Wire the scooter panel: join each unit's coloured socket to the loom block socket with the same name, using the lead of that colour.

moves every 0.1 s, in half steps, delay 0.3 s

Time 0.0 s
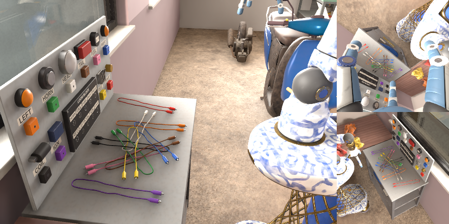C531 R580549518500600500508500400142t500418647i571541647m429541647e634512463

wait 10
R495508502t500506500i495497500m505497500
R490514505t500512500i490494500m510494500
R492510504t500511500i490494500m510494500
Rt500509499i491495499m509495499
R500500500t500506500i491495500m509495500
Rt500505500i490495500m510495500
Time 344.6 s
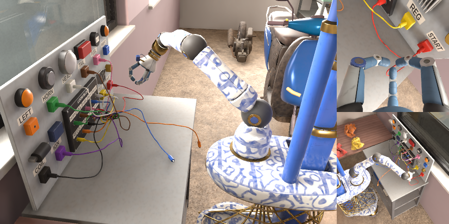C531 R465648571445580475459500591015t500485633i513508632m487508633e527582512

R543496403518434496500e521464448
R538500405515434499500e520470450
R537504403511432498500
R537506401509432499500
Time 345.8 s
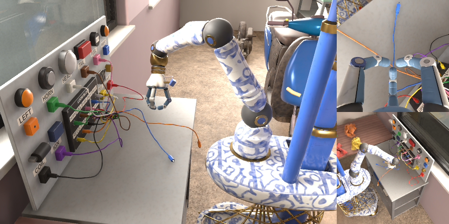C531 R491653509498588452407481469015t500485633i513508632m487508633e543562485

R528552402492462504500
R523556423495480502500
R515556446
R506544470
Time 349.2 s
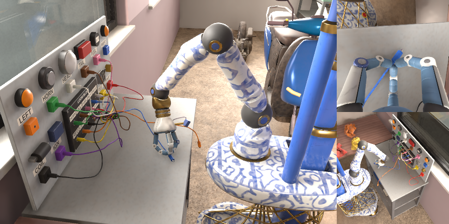C531 R503677473514585449428473436005t500490632i512507630m495505632e542564477

R500484500i498499499
R500494500t500505497
hold
Rt500506497
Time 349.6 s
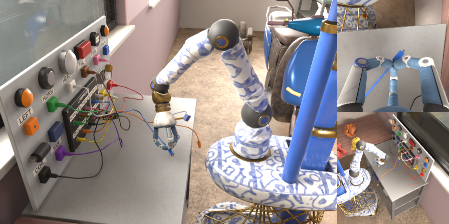C531 R503671473514585449428473436002t500491632i510505629m495505632e546561477

R499498502i497499499m507493494
R501486503t500507496i497498499m508492493
R502472507
R500450525503504499500i496498498m509492493
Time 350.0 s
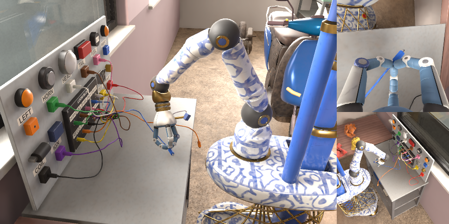C531 R503671473514585449428473436002t500491632i510505629m496506633e546561477

R492434546507508498500
R487424567516520497500t500508495i495498497m510491491
R484424581524532498500t500510493i493497495m512490489
R484430588530544500500t500511492i492496494m514489487
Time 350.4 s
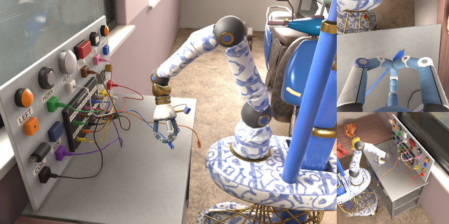C531 R503663476513585450426474437001t500491632i509504629m495506633e550559478

R481438589534550501500t500512491i490495492m516488485
R479444588533552503500t500513490i489495491m517486483
R477448589532552505500t500514490i488495491m518486483
R477452594529554508500t500514489i488495490m519485481
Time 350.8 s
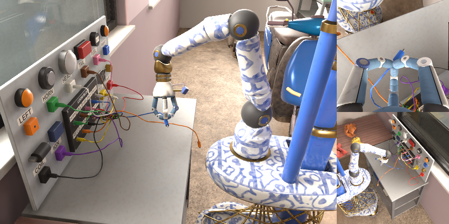C531 R499647496501594467410486458000t500492632i508503629m496506633e564554483

R476454593528554512500t500515489i487494490
R474456593527552514500t500515488i487494489m520485480
R473458594526552518500
R470460596524554521500
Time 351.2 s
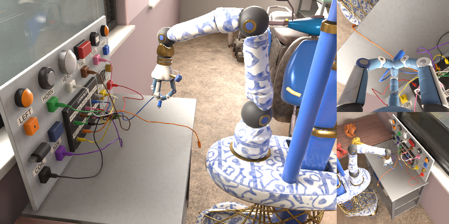C531 R494637514489598486402487488000t500493633i508503629m496507633e569553485

R470462596521554524500
R466464596520552526500e486502493
R464466595519552530500e476504489
R463468593518550532500t500515488
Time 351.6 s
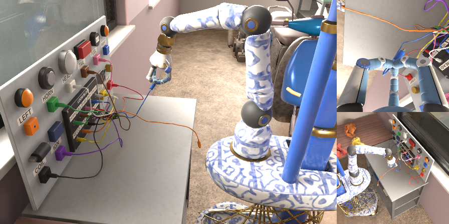C531 R488627537474596513408471527000t500493633i508503629m496507634e571553486

R460470594517548536500
R454472594516546538500m520484480
R448474592516544540500i486494489
R443478590513542541500
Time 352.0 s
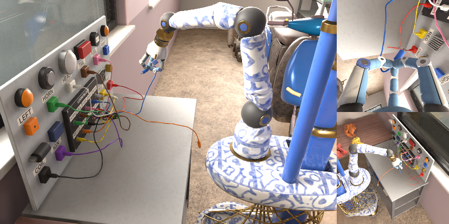C531 R480620558462586536432448553000t500493633i508503629m496507634e565554484

R433480587511536540500
R418484575510526533500t500516487i486494488
R406488562507516524500
R408494544504508512500
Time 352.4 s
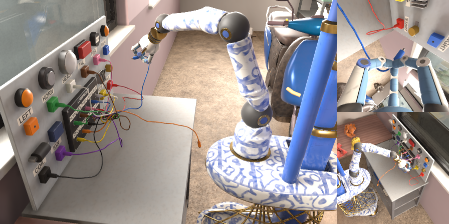C531 R467614578455570555468429563000t500493633i508503630m496506634e550559484

R421500525
R444502510
R464502504
R484502503t500514489i487495490m519485482
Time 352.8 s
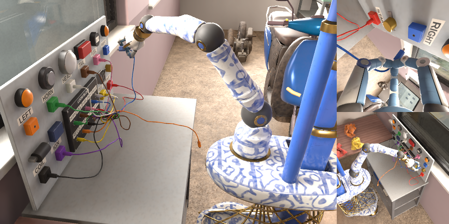C531 R450612588453564561480425564000t500493633i508503630m496506634e533569490

R494502500t500512491i491496493m516487485
hold
hold
hold
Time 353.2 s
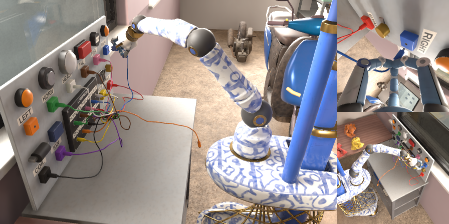C531 R445613589452564561481425563000t500493634i508503630m496506634e530572491

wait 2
R498502499498502506500
R497504497495504509500
R495504496494504511500
R493504495495504509500
R492502497
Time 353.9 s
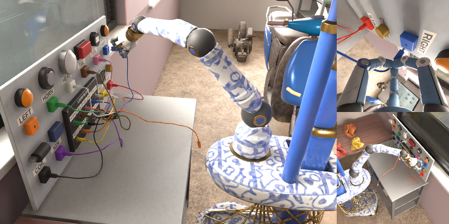C531 R444613589452563561482425564000t500493634i508503630m496506634e530572491

R492500499499502502500
R491500501
R491500501
R491500501499496502500
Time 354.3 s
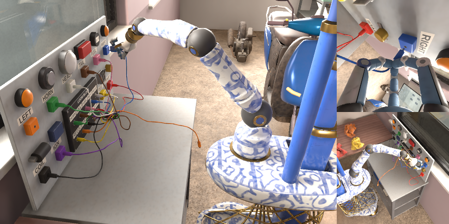C531 R443614588450562560488426567000t500493634i508503630m496506634e530572491

R489498500500494506500i490496493
R487498500502494507500t500514489i489495491m518486483
R485502499502494507500t500515488i487494489m519485480
R482502498t500516486i485493487m521484478
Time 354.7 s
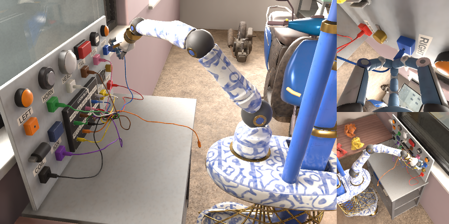C531 R441614588448562559488426567000t500493634i508503630m496506634e530573492

R480502497501496504500
R480502495t500516487
R479500495
hold
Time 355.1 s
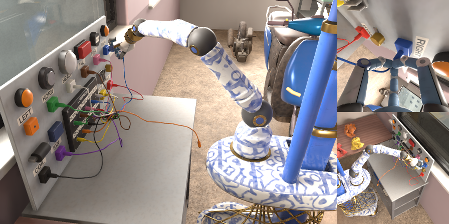C531 R440614588444559558489425566000t500493634i508503630m496507634e531572493

hold
R488502498
R496502499
R502502501
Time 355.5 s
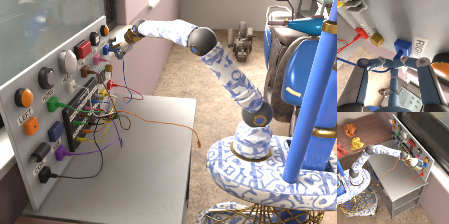C531 R440614588444559558490425566000t500493634i508502630m496506634e531572493

R504500499
R504500499
hold
hold
